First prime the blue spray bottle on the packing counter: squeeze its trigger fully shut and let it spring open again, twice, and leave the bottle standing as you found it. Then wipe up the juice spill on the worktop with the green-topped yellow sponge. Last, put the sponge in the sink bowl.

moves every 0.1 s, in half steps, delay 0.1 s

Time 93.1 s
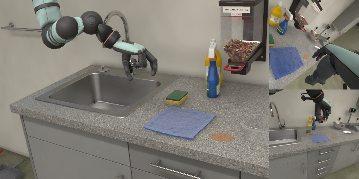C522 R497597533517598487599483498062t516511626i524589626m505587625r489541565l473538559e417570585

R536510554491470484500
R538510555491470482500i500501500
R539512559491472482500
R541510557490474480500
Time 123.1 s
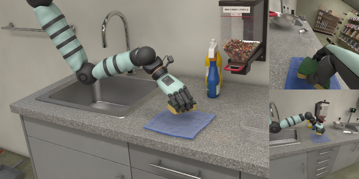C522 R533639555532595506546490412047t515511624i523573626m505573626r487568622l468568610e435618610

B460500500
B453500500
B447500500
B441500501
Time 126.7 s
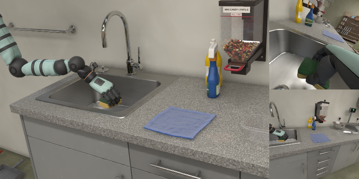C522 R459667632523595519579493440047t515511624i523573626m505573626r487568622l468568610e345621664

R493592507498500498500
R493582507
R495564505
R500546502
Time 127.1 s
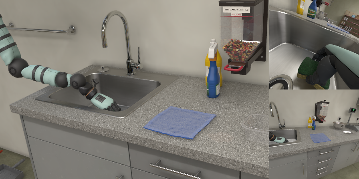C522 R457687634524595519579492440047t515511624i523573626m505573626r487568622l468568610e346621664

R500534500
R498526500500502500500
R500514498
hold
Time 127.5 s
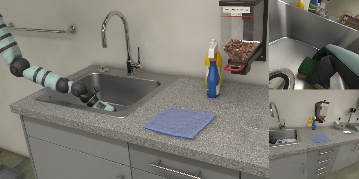C522 R457694634524595519579492439047t515511624i523573626m505573626r487568622l468568610e348621664

hold
hold
hold
Rt499502500i500503500m500505500r500505500l499506501
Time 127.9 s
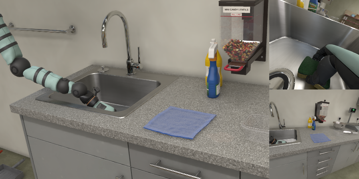C522 R457694634524595519579492439047t515511624i523573626m505573626r487568622l468568610e348621664

Rt499494500i501514500m500515500r499514501l497514501
Rt500488500i502520500m500521500r498525500l495524498
Rt500489500i502518499m500517499r498522499l496519497
Rt500492500r499516498
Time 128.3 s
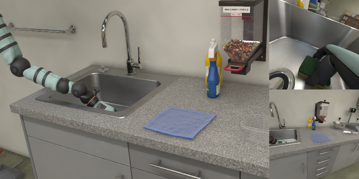C522 R457694634524595519579492439071t515503625i524589626m505589626r486587623l464587610e348621664

Ri500503499r499506499l499505498
Rt500499500r500501500l500502499
R500498500t500501500r500499500
R496486497
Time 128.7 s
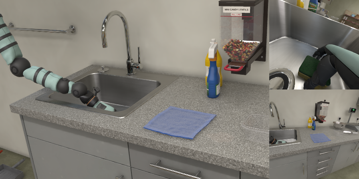C522 R457694634524595519579492439083t515497625i525595625m505595625r485597622l462593608e348621664

R493470494
R491452492
R494436491
R502418492
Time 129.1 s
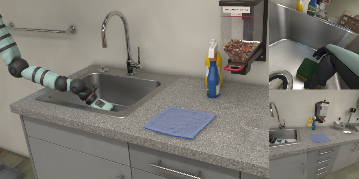C522 R456686632524595519579492439082t515498625i525595625m505595625r485596622l463591608e344622664

R511406494
R515400495
R515402495500498502500
R513406495
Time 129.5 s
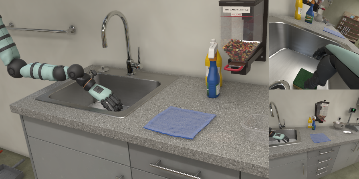C522 R458668631525595519579492439082t515498625i525595625m505595625r485596622l463591608e344622664

R513414495500500500500
R509436498
R506460499
R502482500
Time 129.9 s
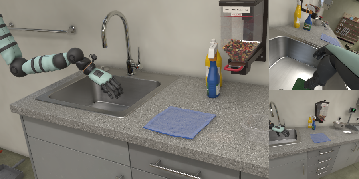C522 R460648630524595518579492439082t515498625i525595625m505595625r485596622l463591608e349620662

hold
hold
R502500498
hold
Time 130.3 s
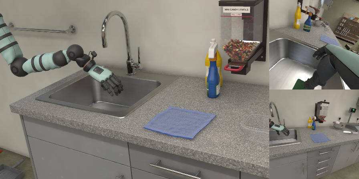C522 R460647630524595518579492439082t515498625i525595625m505595625r485596622l463591608e349620662

R500500500
hold
hold
hold
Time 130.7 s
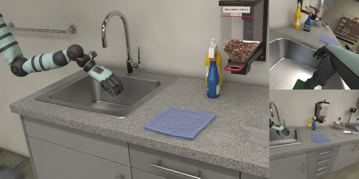C522 R460647630524595518579492439082t515498625i525595625m505595625r485596622l463591608e349620662

hold
hold
hold
hold
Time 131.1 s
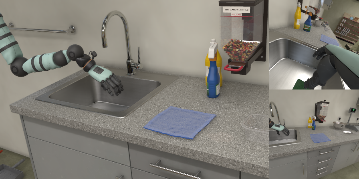C522 R460647630524595518579492439082t515498625i525595625m505595625r485596622l463591608e349620662

hold
hold
hold
hold
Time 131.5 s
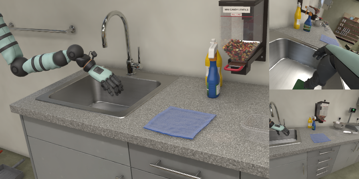C522 R460647630524595518579492439082t515498625i525595625m505595625r485596622l463591608e349620662

done
